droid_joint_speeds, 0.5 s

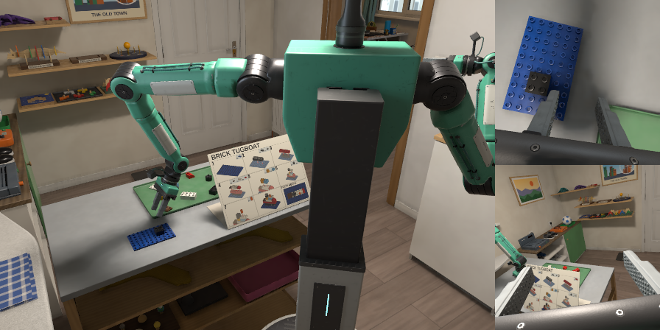R joints 13 32 30 129 -67 84 -26, 428 -289 1396, 34 94 -7, 94 -34 -2, 110. L joints 26 89 -94 103 51 -55 -6, 142 651 870, -35 35 -87, 72 69 -1, 45. Torso joints 856. Base. Camera -1009 78 1700, 87 16 -46, 18 -98 -1

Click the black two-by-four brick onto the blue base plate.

[0.00, 0.00, 0.00, 0.00, 0.00, 0.00, 0.00, 0.00, 0.46, -0.36, 0.07, -0.36, 0.45, -0.66, -0.05, 0.49, 0.001, 0.000, 0.000, 0.000]
